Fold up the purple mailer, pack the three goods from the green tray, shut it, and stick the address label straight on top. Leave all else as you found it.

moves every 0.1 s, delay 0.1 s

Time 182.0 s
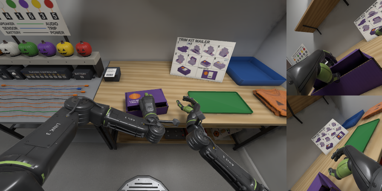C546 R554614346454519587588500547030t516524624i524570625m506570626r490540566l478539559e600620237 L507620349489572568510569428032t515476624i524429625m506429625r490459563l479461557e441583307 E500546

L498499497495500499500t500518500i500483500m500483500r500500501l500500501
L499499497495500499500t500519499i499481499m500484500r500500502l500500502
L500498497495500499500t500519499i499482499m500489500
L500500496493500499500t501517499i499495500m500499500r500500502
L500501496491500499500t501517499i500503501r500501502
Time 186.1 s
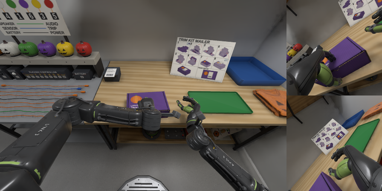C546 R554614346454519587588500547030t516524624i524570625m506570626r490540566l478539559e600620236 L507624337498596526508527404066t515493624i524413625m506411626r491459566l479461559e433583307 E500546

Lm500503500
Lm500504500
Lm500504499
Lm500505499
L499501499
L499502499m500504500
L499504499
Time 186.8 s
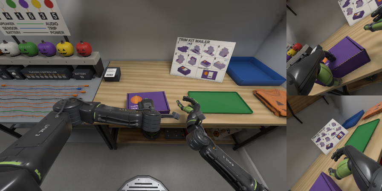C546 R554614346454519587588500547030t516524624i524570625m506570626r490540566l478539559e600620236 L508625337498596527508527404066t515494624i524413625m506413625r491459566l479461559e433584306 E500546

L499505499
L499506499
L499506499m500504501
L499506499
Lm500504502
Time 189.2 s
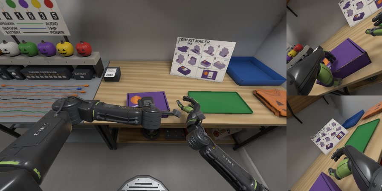C547 R554614347454519587588500547030t516524624i524570625m506570626r490540566l478539559e600620236 L507619337498596526507526404064t515494624i524413625m507417626r491459566l479461559e433583307 E500546

L500475500
L500482500
L499490499
hold
hold
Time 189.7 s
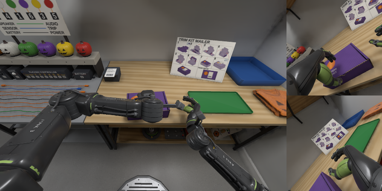C546 R554614347454519587588500547030t516524624i524570625m506570626r490540566l478539559e600620236 L508610337498597526507526404065t515494624i524413625m507413625r491459566l479461559e434577309 E500546

hold
hold
hold
R499498498
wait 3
Li500499500m500501500
Lt500504501i498494501m499512496
Lt500511500i495488500m498534479
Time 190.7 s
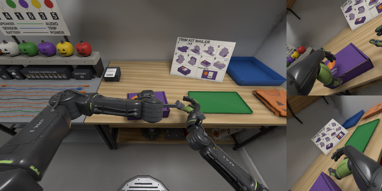C546 R554614346454519587588500547030t516524624i524570625m506570626r490540566l478539559e600620236 L508610337498597526507526404065t515494624i524412626m507414625r491459566l479461559e434577309 E500546

Lt500516499i494485499m499539461
Lt500514498i493488498m501529459
hold
hold
Lm500501494
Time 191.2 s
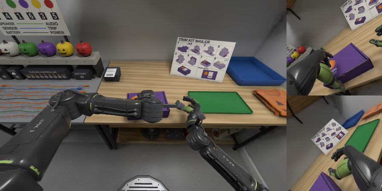C546 R554614346454519587588500547030t516524624i524570625m506570626r490540566l478539559e600620236 L508610337498596526507526404070t515511623i516395624m506456581r491459566l479461559e434577309 E500546

Lm500500495
Rt499509501i500489500m500494500 L496499502501500500500t500485501i500516502m500499496
Rt499510501 L489498508502500500500t500484501i500518502
R499498499499499499500t500504500i500494500m500494500 L479498517504501500500t500486501i500515501
R499496500497497495500t500504500i500497500m500494500 L469499526507501500500t500489500i500511500
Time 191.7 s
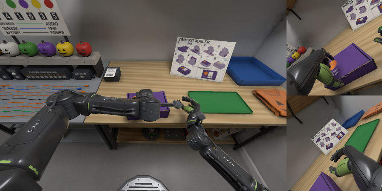C546 R554614346454519587588500547016t515532625i524561626m506564626r490540566l478539559e600620236 L505610339498596528507528404050t515498624i515410626m506456574r491459566l479461559e432577309 E500546

R500494501495493490500t501504498i499497499m500497499 L461500533509501500500t500487500i500511500e458494490
R502492503493489484500t500503500i500498500m500497500 L458500536509501500500t500487500i500511500e457491488
R503490504491486480500t500501500 L457500537509502500500t500489500i500511500
R503489504489484478500i500501500m500499500 L456499538510502500500t500491500i500506500
R502488503489484477500 L456500537510501500500t500493500i500506500
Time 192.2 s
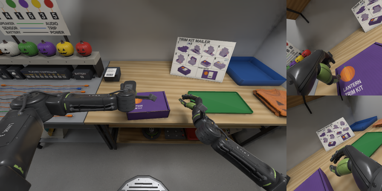C547 R555611348448542574576485563010t515534624i524559626m506560626r490540566l478539559e612609242 L484609359498590543504543410025t515482625i515426626m506456574r491459566l479461559e411573303 E500546

R501488503489484477500 L456500537510501500500t501496499i501508499e472497483
R501489504489484477500 L456500537510501500500t500498500i500503500e474497483
R501489505489484477500 L456500537510501499500t501493498i501508498m500500499e480500485
R501489504489484477500 L457501537510502500500t500499500i500498500m500500501e483501486
R500489504489484477500 L456500538510502500500m500500501e488503489
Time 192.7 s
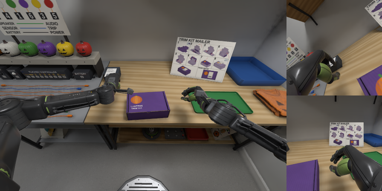C547 R556607349455577546545474585010t515534625i523559625m506559625r490540566l478539559e623588254 L461610381499581558502558419013t516474624i516434625m506456574r491459566l479461559e397573294 E500546

R499490504489484478500 L457499538510501500500t499503501i499496501m500500501e492504492
R499491504489484478500 L458500537510501499500e497507495
R499490504490484477500 L461500534509501500500e500508497
R499490504490484477500 L469500526507501500500e503508500
R499492503491486480500 L481499517505501500500e504506502
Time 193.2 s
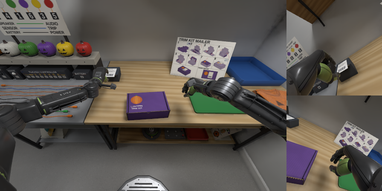C547 R557603350483597519508482598010t515534625i523559625m506559625r490540566l478539559e621579267 L439610401500571571500571429017t515476624i515431626m506456575r491459566l479461559e393575290 E500546

R499493502493490486500 L492498508503500499500
R500496500496494491500 L498498502
L500498499501500500500
R500499499
R500499499500500500500
